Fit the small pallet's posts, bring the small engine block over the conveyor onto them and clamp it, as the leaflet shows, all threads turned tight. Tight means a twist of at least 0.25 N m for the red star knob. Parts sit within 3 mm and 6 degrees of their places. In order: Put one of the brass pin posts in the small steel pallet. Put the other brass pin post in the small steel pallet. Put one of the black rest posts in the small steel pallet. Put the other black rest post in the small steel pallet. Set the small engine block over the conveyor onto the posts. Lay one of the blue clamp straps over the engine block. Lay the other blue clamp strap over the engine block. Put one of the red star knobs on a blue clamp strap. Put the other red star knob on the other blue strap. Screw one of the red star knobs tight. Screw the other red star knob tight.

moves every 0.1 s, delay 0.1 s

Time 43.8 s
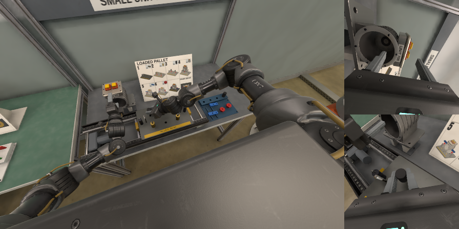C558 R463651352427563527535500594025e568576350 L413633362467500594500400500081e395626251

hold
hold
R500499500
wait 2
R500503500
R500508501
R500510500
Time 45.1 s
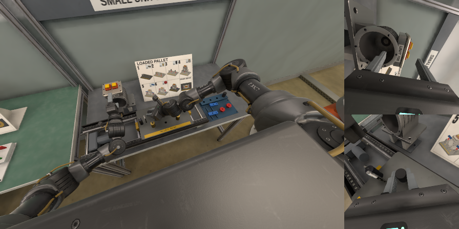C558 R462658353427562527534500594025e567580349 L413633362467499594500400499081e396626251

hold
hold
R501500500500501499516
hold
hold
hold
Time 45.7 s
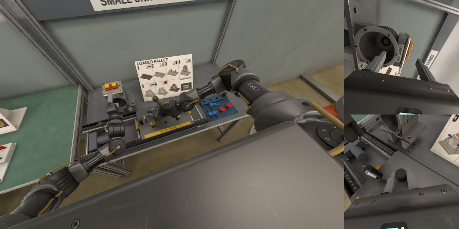C558 R462659353427563528535499594027e566581349 L413633362467499594500400499081e396626251

hold
hold
R500495500
R500486500
R502473501
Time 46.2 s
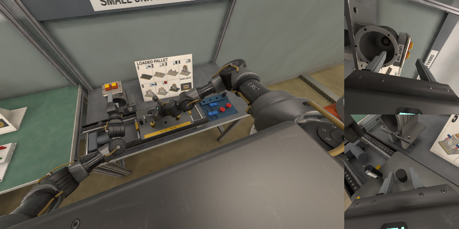C558 R463657353427563528535499594041e566580349 L413633362467499594500400500081e396626251

R504461502500500501500
R513458505500502501500
R529463512500505500500
R544476517499509498503e538474499
R552488520498511498500e540480495
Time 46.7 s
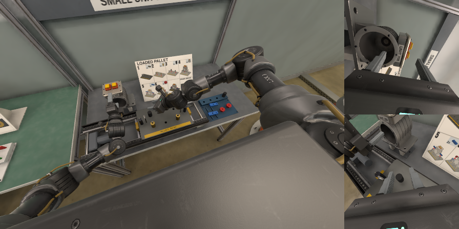C558 R471640356429563531540499592041e575569351 L414633362467499594500400499081e396626251

R554497522497513497504
R556501523497514497500
R555501522498514497500
R556501522499514498500e538492485
R556500522499515498500
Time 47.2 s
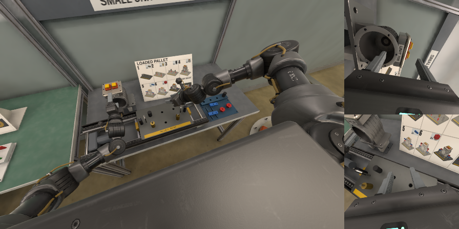C558 R498638367440567544560501580045e596561347 L413633362467499594500400499081e395626251

R556500522498515499500
R556501522498515499503
R557501522499515499500
R557500522500516499500e530493480
R557500521500516499500
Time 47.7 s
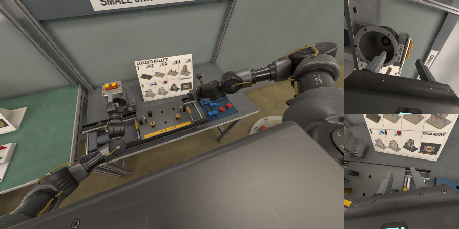C558 R527638378454569556578501562048e615558337 L413633362467499594500400499081e395626251

R557500522499516499500
R557500521499515499500
R557500522500516500500
R557501522500516500500e517495483
R556504522500516500500
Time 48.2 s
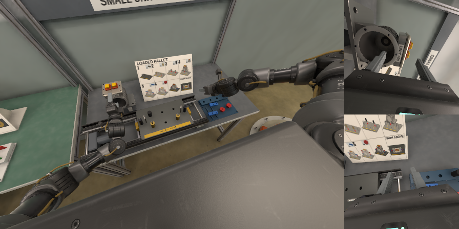C558 R556638390472570566592501538048e628556326 L413633362467499594500400499081e395626251

R556506521500516499500
R556513520499516499500
R554518519499515499500
R552524517498514499500
R548530514498513499500
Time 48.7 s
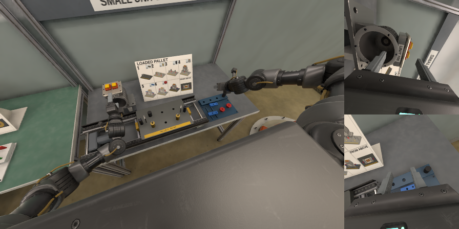C558 R584645400491571570599501512048e633556321 L413633362467499594500400499081e395626251

R543536513497512499500
R538539512497511499500
R529534510498509499500
R521526506499506499500
R512516503500503500500
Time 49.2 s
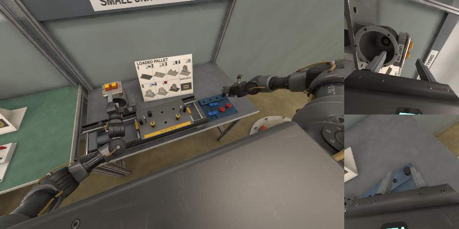C558 R603662406505574567600500494048e629563324 L413633362467500594500400500081e395626251

R507509501500502500500
hold
R501501500
hold
hold
R500500500
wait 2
R500505503
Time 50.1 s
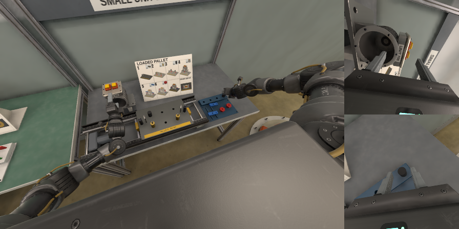C558 R606665407506574567600500491048e627566325 L413633362467499594500400499081e395626251

R500512506
R499518508
R499520509
R499517508
R500514506
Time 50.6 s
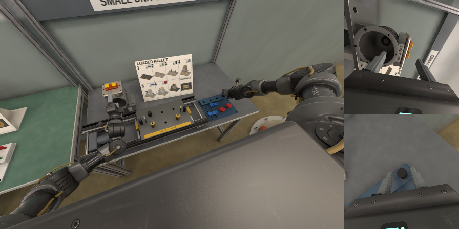C558 R606672410506574567600500491048e623571328 L413633362467500594500400500081e395626251

hold
R500502501
hold
R500500499500500500460
R500500499500500500460
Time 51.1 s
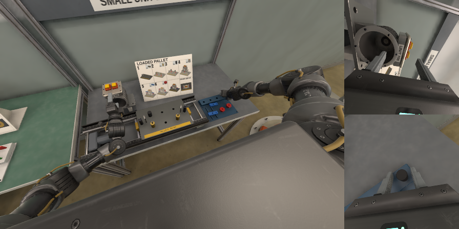C558 R606675412506574567600500491048e620574330 L413633362467499594500400499081e395626251

R500500500500500500460
R500500500500500500467
hold
hold
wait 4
R500491500 L497498508
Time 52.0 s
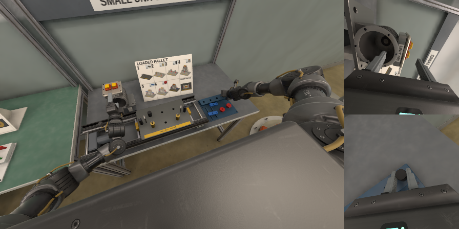C558 R606676412506574567600500491025e620574330 L413633362467499594500400499081e395626251

R499481500 L495496517499500499500
R495468499501499500500 L492495526
R490461496502498500500 L490496530
R484452494504497500500 L488498532
R479449493506495501500 L489499531
